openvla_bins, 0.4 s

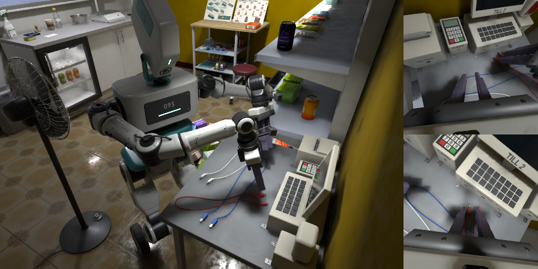R 214 178 928, 32 83 45, -5 49 -87, 30. L 268 48 1040, 20 97 16, -65 25 -72, 27. Base. Camera 745, -2 -83 -56

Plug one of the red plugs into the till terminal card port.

135 141 137 128 125 126 40 128 128 128 128 128 128 53 128 128 128
